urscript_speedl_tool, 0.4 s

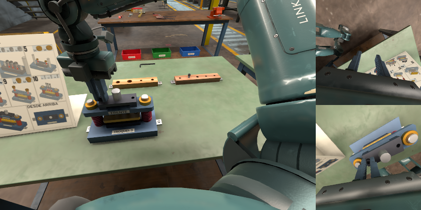R -159 238 291, 0 100 0, 99 0 -14, 12. L -496 142 31, 0 100 -1, -79 0 61, 40. Base. Head -32 43. Camera 381, 0 68 73, 100 0 0

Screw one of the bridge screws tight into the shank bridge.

speedl(in_tool([-0.001, -0.002, 0.001, 0.01, 0.01, 1.71]), a=5) # right
rq_move(193) # right
speedl(in_tool([0.000, 0.000, 0.000, 0.00, 0.00, 0.00]), a=5) # left
rq_move(163) # left
set_base([0.000, 0.000, 0.000])
set_head([0.00, 0.00])
